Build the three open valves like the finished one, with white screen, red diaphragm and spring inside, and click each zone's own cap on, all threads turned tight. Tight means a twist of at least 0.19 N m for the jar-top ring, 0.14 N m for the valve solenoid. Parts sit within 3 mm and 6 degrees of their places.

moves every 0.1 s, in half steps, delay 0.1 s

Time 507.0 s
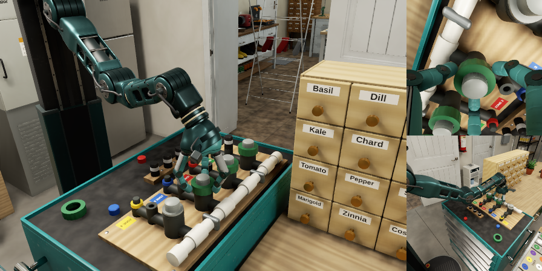C525 R498608416500600500419500558056t500465652i532519652m468518653e439563474

R486446499500504500500t500490500i507504500m493504500
R465428500500506500500t500491500i505503500
R442426500t500495500
R421438501500504500500t500499500
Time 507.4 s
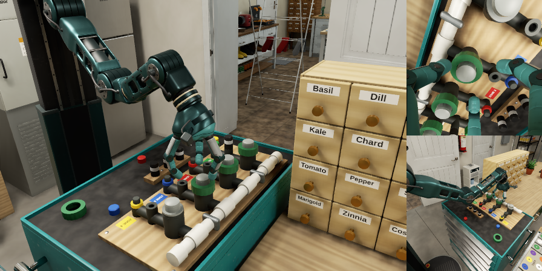C525 R492596416500600500420501561072t500455652i538522652m462522653e439563474

R408454500501504502500t500501500
R401468499501504502500
R398478501
R396486503501502502500
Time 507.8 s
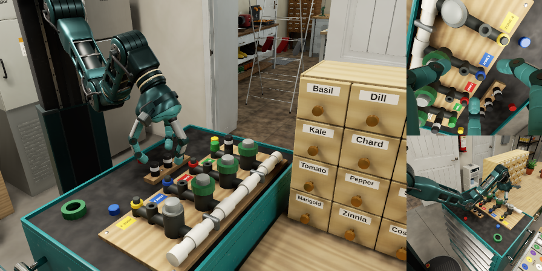C525 R473587416501600499422501563072t500455652i538522652m462522652e430568472

R395492501501504502500
R394500499503504501500
R394504499503504501500
R395506501501504502500
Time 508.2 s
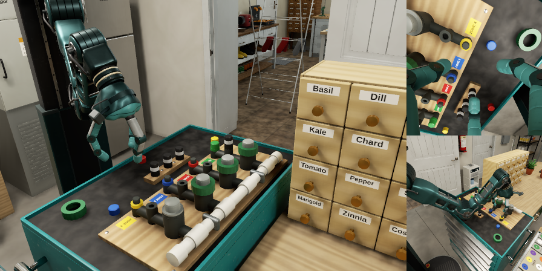C525 R450585416501600499424501565072t500455652i538522652m461522652e419574471

R397510500501504502500
R398514499
R401516499500504500500
R412520502
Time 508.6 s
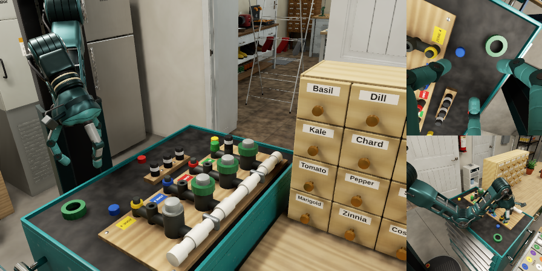C525 R428588416500600500426501567072t500455652i538522652m461522652e406579471

R428522502501504502500
R461514501
hold
R502500499
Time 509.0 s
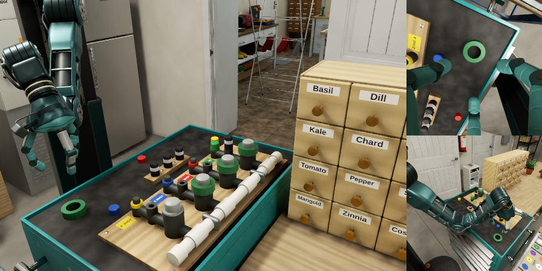C525 R416591417500600500427500569072t500455652i538522652m461522652e398582473

hold
hold
hold
R500504500
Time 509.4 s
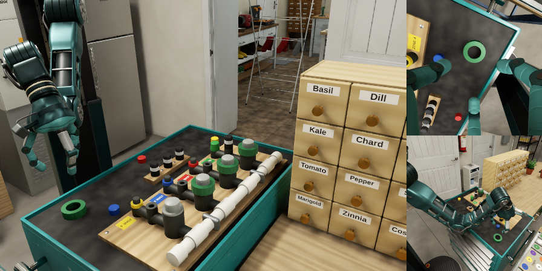C525 R416591416500600500427500569072t500455652i538522652m461522652e398582473

R500514500e500516500
R501530502e500532500
R500544500e499544503
R502554499e500548507
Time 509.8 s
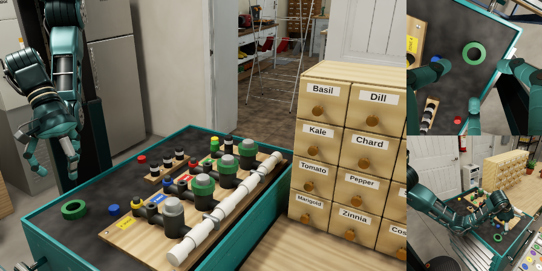C525 R416596417500600500427500569072t500455652i538522652m461522652e398585473

R500548500e500546504
R500542500e500542500
R500540500e500542500
R500540500e500542500
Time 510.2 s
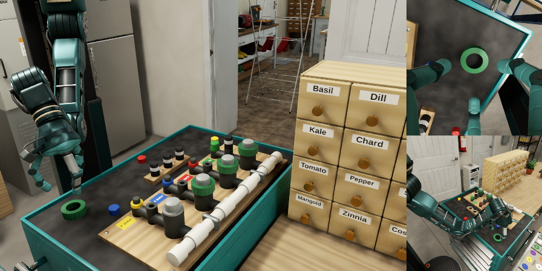C525 R416606416500600500427500569072t500455652i538522652m461522652e398595474

R500540500e500542500
R500538500e499540498
R500530500e501536495
R500514500e500522493
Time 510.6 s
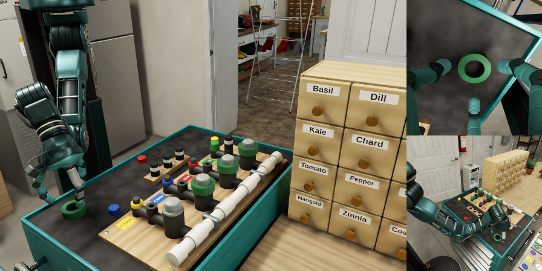C525 R416615416500600500427500569072t500455652i538522652m461522652e398604474

hold
hold
hold
hold
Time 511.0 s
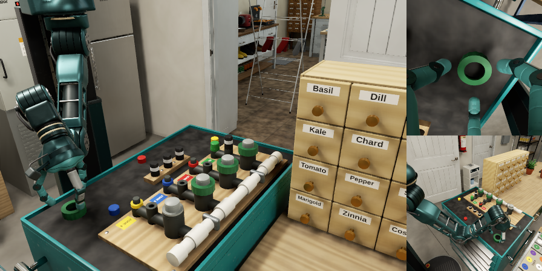C525 R416615416500600500427500569072t500455652i538522652m461522652e398607473

R500524500t500502500i498499500m502499500
R498544501t500505500i496498500m504497500
R499542503
R500526500t500505500i496498500m504497500
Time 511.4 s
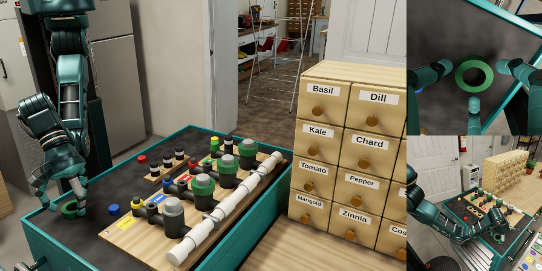C525 R416621417500600500427500569067t500458652i536521652m464521653e397609475

Rt500505500i496498500m504497500
Rt500505500i496498500m504497500
Rt500505500i496498500m504497500
Rt500505500i496498500m504497500
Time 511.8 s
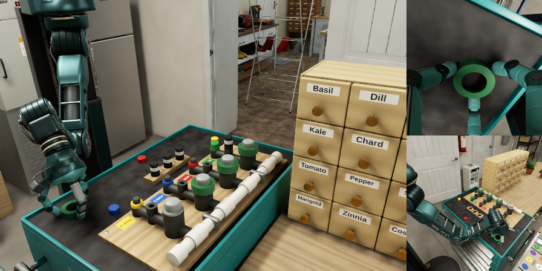C525 R416623416500600500427500569056t500464653i532518652m469518653e397610477

R501496502t500501500i499500500m501499500
R503488501t500506498i492495498m508495497
R517470494500490500500t500512496i485491495m516491494
R537452487500480500500t500516495i480488492m520488492
R561442477500478500500t500515495
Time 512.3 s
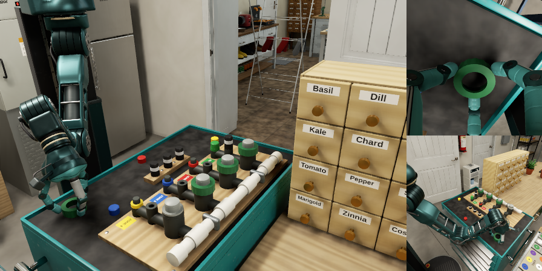C525 R417620416500600500425500567053t500466652i530518652m470517652e398608475

R583442471500478500500
R595448468500476500500
R599452466499476498500
R600454465499476498500
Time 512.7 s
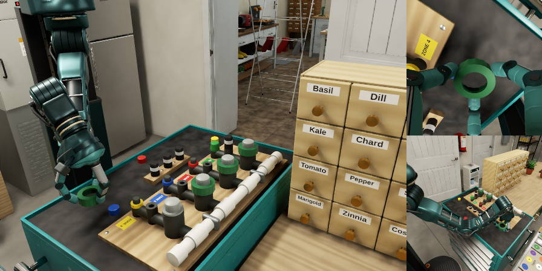C525 R433609410499600500415499553052t500466652i530517652m470517652e407597465

R600458465499476498500
R602462464500476500500
R602468464499476498500
R602472464499478498500
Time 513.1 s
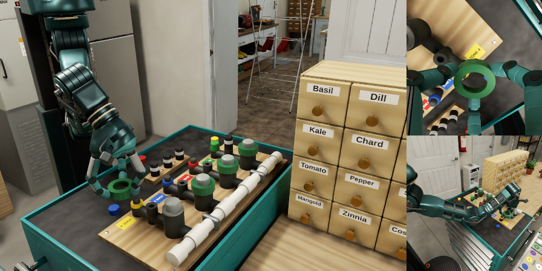C525 R455600403499600501407499537052t500466652i530517652m470517652e419582458

R600478465499478498500
R583490471499480498500
R563506476497482499500
R542512481496484498500
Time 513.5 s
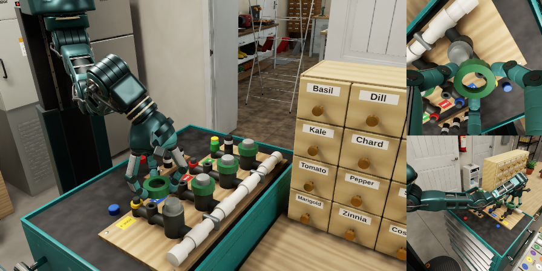C525 R475595396499600501402499521052t500466652i530517652m470517652e430561454

R520506490
R505502497499498498500
hold
hold
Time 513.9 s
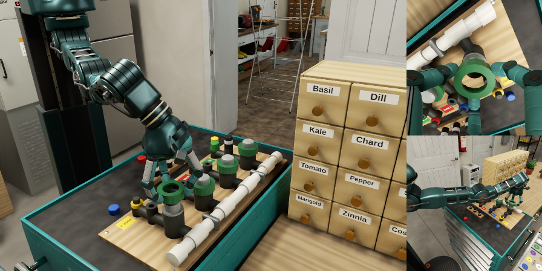C525 R481597394500600500401500514052t500466652i530517652m470517652e432552453

R501508497
R501518497497500499500
R501526497
R500532500
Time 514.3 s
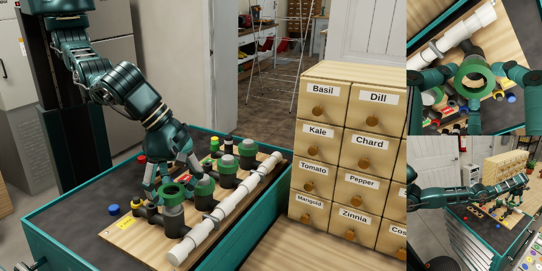C525 R481598393500600499401500514052t500466652i530517652m470517652e432553453

R500530500
R500526500
R500520500
R498516501500506500500
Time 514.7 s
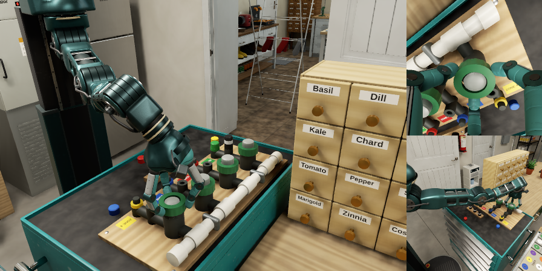C525 R482604393500600499401500514052t500466652i530517652m470517652e432556454

R500508500500532500500
R499502498501562502500
R499502498501578502500
R499502498500576500500
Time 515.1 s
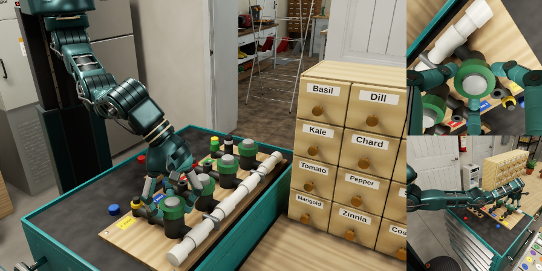C525 R481606393500600499407500536052t500467652i530517652m470517652e433563456

R500502500499548498500
hold
hold
hold
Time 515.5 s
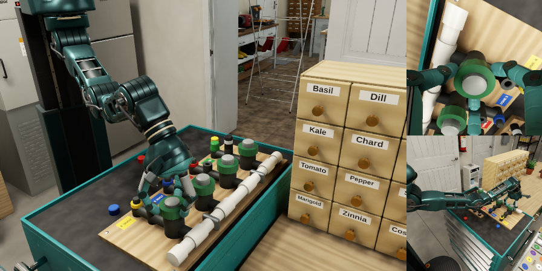C525 R481606393500600499426501567052t500467652i530517652m470517652e434569459

R500502500501502502500t500507498i490495497m510495497
Rt500499500i499500500m501500500
Ri501500500m499500500
R498502501t500499500i501501500m499501500
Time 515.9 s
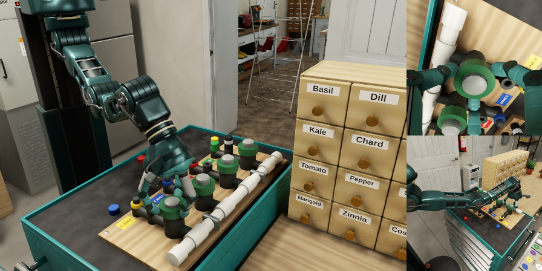C525 R481606393500600500426500568053t500466652i530518652m470518652e435568459

R487506510t500498500i502501500m498501500
R474510518500498500500t500498500i502501500m498501500
R458508504502498499500t500493500i507504500m494504500
R448506485t500497499i506503500
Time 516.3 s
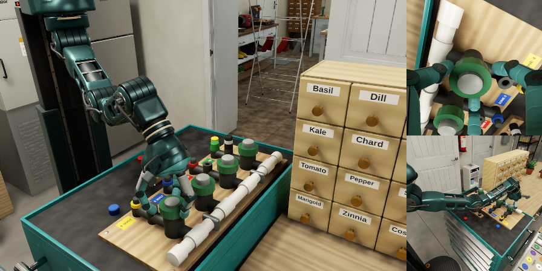C525 R480607395500600499426501567062t500457653i532519652m468519652e433573460

R463506471
R495504468t500504499
R531498478
R553498495
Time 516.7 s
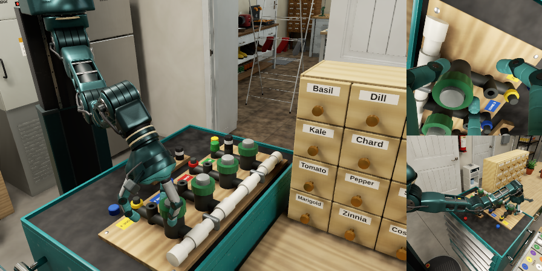C525 R473608390500600500426500567072t500454652i538522652m462522652e430570457

R561498496t500501501
R550500490m506496499
R536500497m507496499
R524500509m506497499
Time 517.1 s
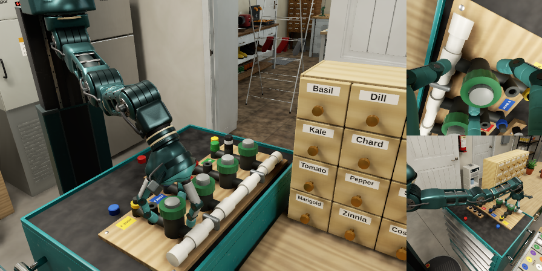C525 R484608389500600500426500567074t500456653i538522652m459524653e436557456

R507498524m502499500
R493498535m499500500
R491502550m498501501
R495502561
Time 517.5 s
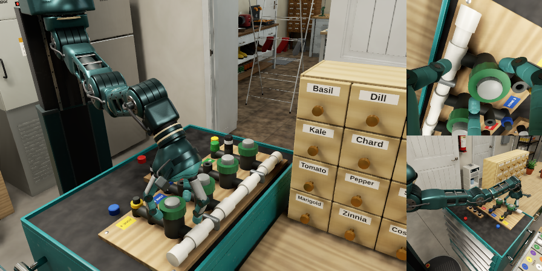C525 R486607392500600500426501567074t500456653i542524653m463521652e437564458

R490502553i493496500
R477500531i492495500
R468500494
R465502463i499500500
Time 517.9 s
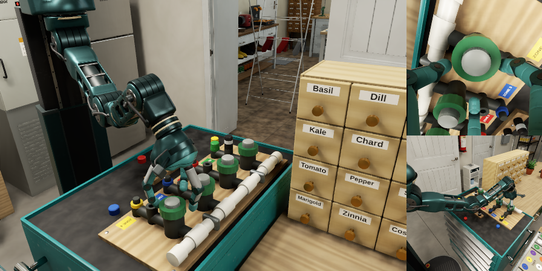C525 R483607402501600499426501567072t500456653i538522653m461522653e435577463

R458500451i501501500
R447502455t500504499i502501500
R458500462t500507499
R484500465t500508499
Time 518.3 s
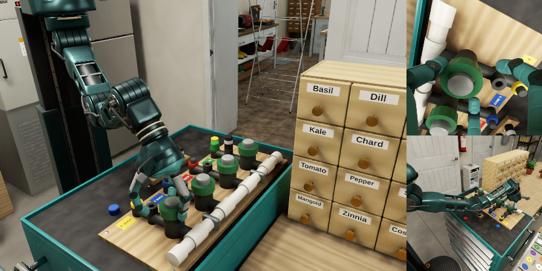C525 R476608394501600500425500567075t500450653i537522653m461522653e431574459

R520498476
R550500493t500501500
R562500497t500498500
R556500492m506496499
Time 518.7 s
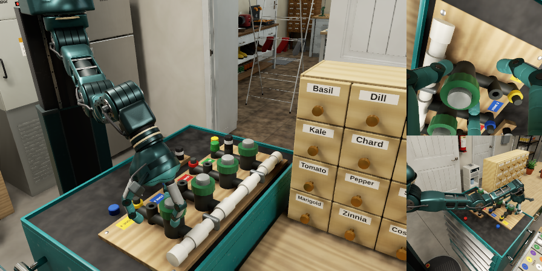C525 R477608390500600501426499567075t500458652i538522653m456525653e432565456

R541500494m508496499
R529500506m507496499
R513500520m504498499
R496498533m499500500
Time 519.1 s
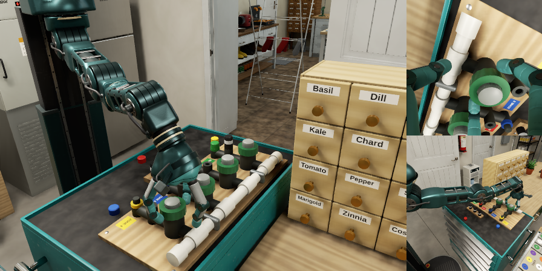C525 R486608389500600501426500567071t500456652i538522653m463522652e437555456

R489500544
R493502558i496498499
R492502556i494496499
R481500538i492496499
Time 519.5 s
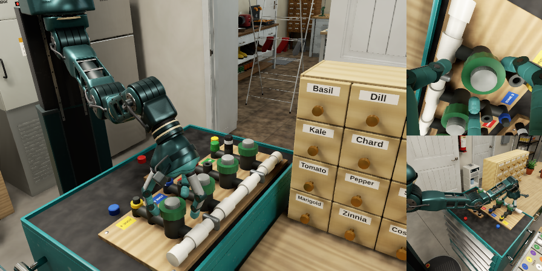C525 R485608397500600499426501567076t500456652i544525653m462522652e436571461

R471500506i493496499
R466502471i499499500
R464500452i501501500
R449502451t500504500
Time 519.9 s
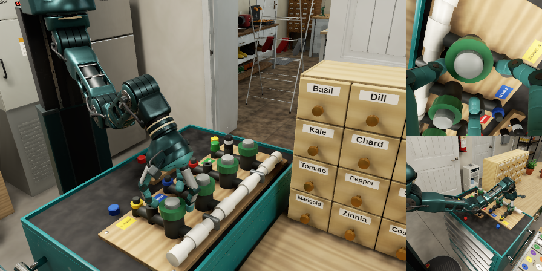C525 R481607400501600500425501566072t500452653i536521652m462522652e434577462

R453500461t500507499
R475500466t500508499
R509498473t500506499
R544500487t500501500
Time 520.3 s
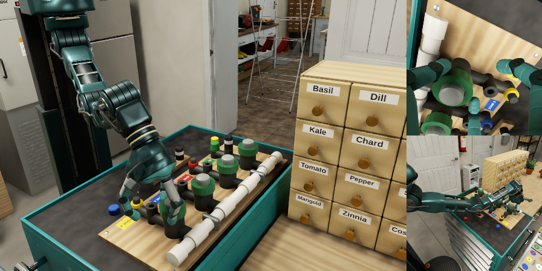C525 R473608391500600500426500567071t500456652i538522652m462522652e430572457

R559500497t500498500
R557500493t500498501
R544500492m507496500
R532500502m507496499
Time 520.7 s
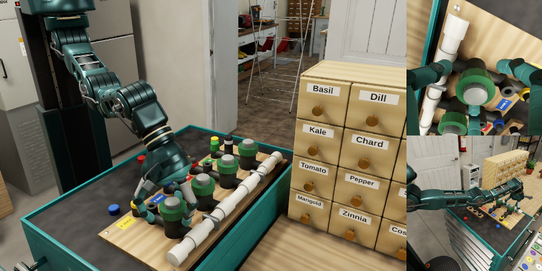C525 R482608390500600501425500567075t500456652i538522652m457525653e435560456

R519498516m506497499
R502500529m501499500
R488500533m499501500
R476502522i497498500
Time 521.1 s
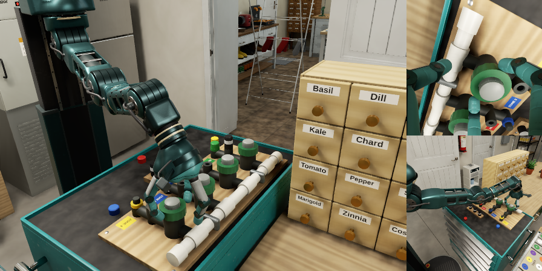C525 R486607391500600500426500567072t500456653i541524652m464521652e437561458

R471502506i495497500
R479500496
R491500496i499499500
hold
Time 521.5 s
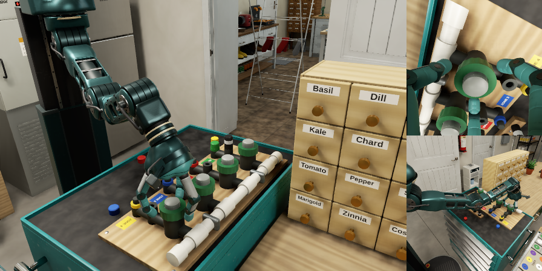C525 R481608394500600500426500567071t500456653i538522653m462522652e434569459

hold
R518500506i501500500
R530498515
R523498533
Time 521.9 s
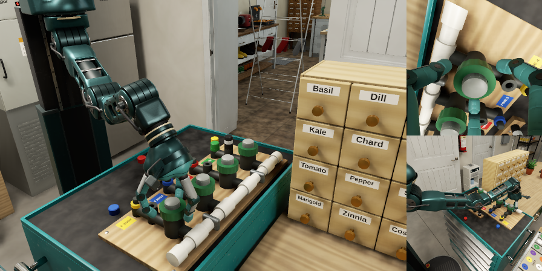C525 R482608394500600500426500567071t500456653i538522653m462522652e435568459

R506500548
R488500542500500500500i494497499
R473500521i493496499
R466500486i496498500
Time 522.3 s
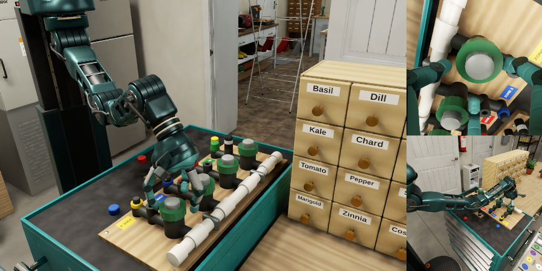C525 R484608401500600500426500567073t500456653i541523653m462522652e436576463

R466502460i499500500
R455502450
R447502455i501501500
R463500462t500508499
